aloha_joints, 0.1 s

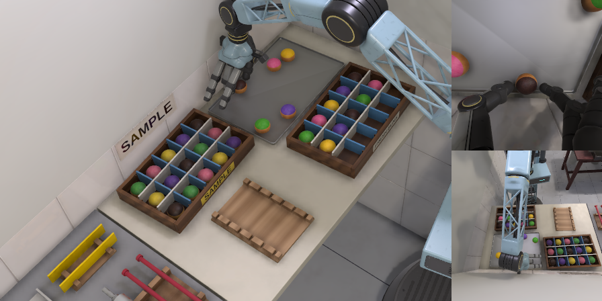R joints 7 50 -11 72 16 56 -104, 885 -164 39, 7 7 -99, 13 99 8, 52, tips 0 -39 176, 30 125 157, 0 36 178, -30 122 160. Torso joints 438. Base. Camera 39 1065 1508, 39 -51 -77, -87 -48 -13
[0.114, 0.876, -0.195, 1.249, 0.281, 0.986, -1.823, 0.34, 0.000, -0.039, 0.176, 0.030, 0.125, 0.157, 0.000, 0.036, 0.178, -0.030, 0.122, 0.160, 0.438, 0.000, 0.000, 0.000]

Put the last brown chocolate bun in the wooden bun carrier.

[0.114, 0.881, -0.193, 1.253, 0.281, 0.975, -1.824, 0.29, 0.000, -0.035, 0.176, 0.030, 0.125, 0.157, 0.000, 0.031, 0.178, -0.030, 0.125, 0.157, 0.438, 0.000, 0.000, 0.000]
